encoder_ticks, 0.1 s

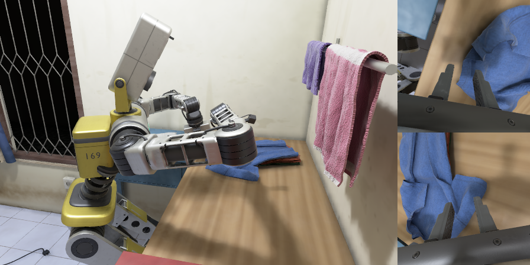R joints 108 36 -97 120 -107 66 89, 456 -42 133, 52 27 -81, 10 -96 -26, 33. L joints 84 48 -76 135 -101 98 162, 349 143 68, 24 -1 -97, 94 -23 24, 33. Torso joints 248. Base. Camera 69 -918 563, 22 91 -36, 97 -24 1
3280,2459,939,3414,828,2804,3060,33,3001,2590,1180,3584,902,3158,3886,33,248,0,0,2048

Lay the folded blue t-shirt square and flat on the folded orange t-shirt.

3280,2459,939,3414,828,2803,3061,33,3023,2574,1190,3494,964,3171,3825,33,248,0,0,2048
